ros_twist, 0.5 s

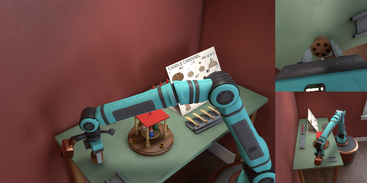R 586 626 45, 0 -1 -100, -96 27 0, 57. Camera -178 1022 961, 63 -55 -56, -68 -74 -4

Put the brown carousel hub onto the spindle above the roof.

twist: {linear: {x: -0.036, y: -0.162, z: 0.191}, angular: {x: 0.01, y: 0.00, z: -0.42}}
gripper: {position: 0.047}
